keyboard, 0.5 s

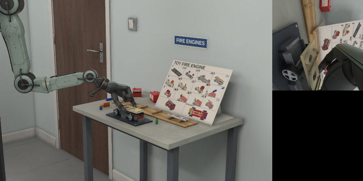R -38 585 2000, 51 65 -57, 76 -2 65, 31, tips 20 22 149, 20 91 150, 8 54 76, -13 51 67. Base. Camera 648, 0 24 97, 100 0 0

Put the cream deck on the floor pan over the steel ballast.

> a1 f2 w1 x15
